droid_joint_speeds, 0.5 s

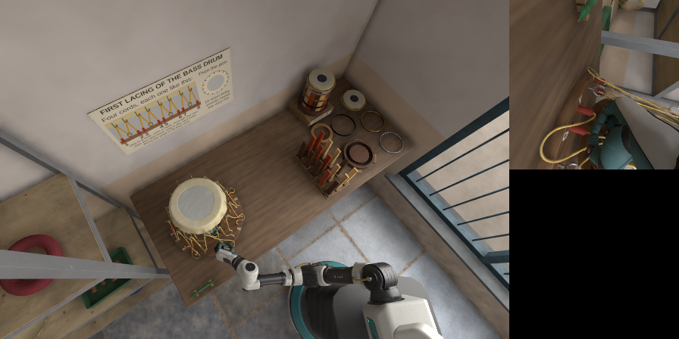R joints 39 6 74 -47 -57 -14, 646 -424 63, 3 -87 -49, 100 3 2, 0, tips 18 39 107, 19 50 107, 7 45 63, -10 43 56, -22 42 51. Torso joints 199. Base. Camera 555 -244 1405, -8 -38 -92, -99 13 3

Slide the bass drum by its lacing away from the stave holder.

[-0.01, 0.00, -0.03, -0.01, 0.02, 0.03, 0.91, -0.006, -0.065, 0.034, -0.013, 0.069, 0.033, -0.002, -0.001, 0.016, 0.000, -0.003, 0.014, 0.001, -0.005, 0.011, 0.000, 0.000, 0.000, 0.000]
